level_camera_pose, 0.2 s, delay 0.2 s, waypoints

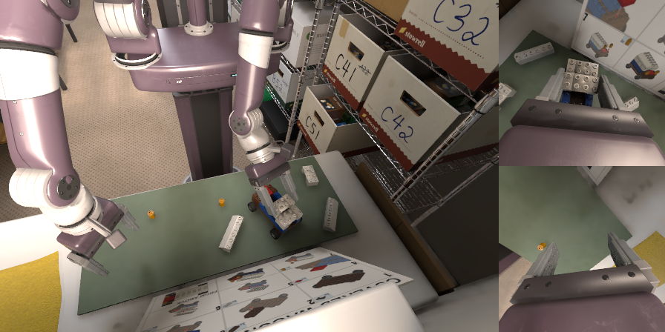R -258 543 196, 10 99 -4, -34 0 -94, 92. L 109 550 317, 44 68 -59, -80 -1 -60, 62. Base. Camera 645, 4 79 62, 100 -5 0
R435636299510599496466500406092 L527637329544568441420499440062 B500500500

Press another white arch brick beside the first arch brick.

R435636299510599495467499406092 L527639329543568441420499440053
